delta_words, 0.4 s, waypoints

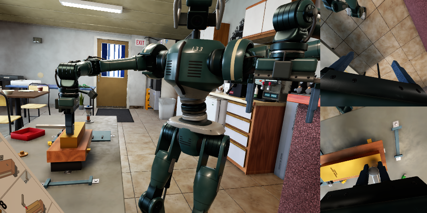R -319 225 687, 1 100 0, 23 0 -97, 26. L 277 72 438, 0 100 0, 79 0 -62, 110. Base. Camera 373, 1 17 99, 100 -7 0

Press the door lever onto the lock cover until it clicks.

R right 1 down 7 tipaway 0 close 26 L right 0 B500500500
